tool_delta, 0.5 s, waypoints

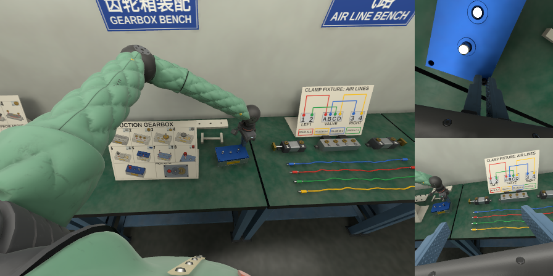R 654 213 107, -17 50 85, 98 -1 20, 110. L 197 698 601, 0 100 0, -29 0 96, 9. Base. Head 16 47. Camera 1585, 0 74 68, 100 1 0

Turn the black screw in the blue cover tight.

R500500500500500500500 L501500501500500505515 B500500500
